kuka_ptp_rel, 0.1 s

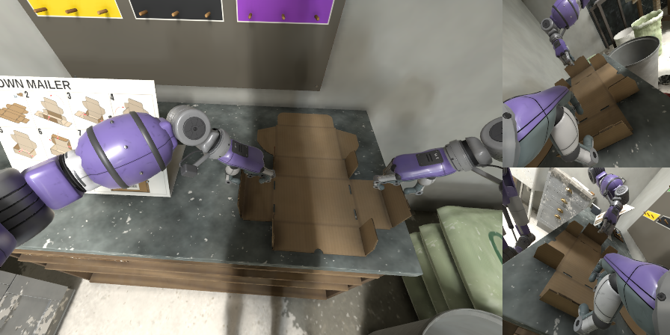R joints 36 60 -17 83 101 -78 -83, 414 -357 70, 1 4 -100, 18 98 4, 29, tips 16 17 106, 16 79 108, 6 43 74, -10 40 66. L joints 74 31 -71 92 84 -57 -43, 447 -6 70, 0 -5 -100, 1 100 -5, 27, tips 16 -19 106, 16 -79 107, 6 -44 75, -10 -40 66. Torso joints 462. Base. Head -2 54. Camera 143 -2 559, 58 -2 -81, -3 -100 0

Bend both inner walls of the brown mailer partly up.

R: PTP_REL {A1 0.03, A2 -1.17, A3 -0.73, A4 0.39, A5 -1.17, A6 0.90, A7 0.67}
R: GRIP(28.4)
L: PTP_REL {A1 -0.43, A2 -1.84, A3 -0.45, A4 -1.67, A5 -0.99, A6 0.63, A7 0.08}
L: GRIP(27.8)
